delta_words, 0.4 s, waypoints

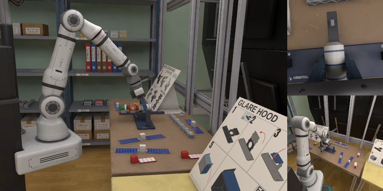R 16 356 1323, 38 92 5, 14 -1 -99, 35. Base. Camera 429, 0 21 98, 100 -2 0

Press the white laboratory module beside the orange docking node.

R up 1 cw 1 open 18 B499500500
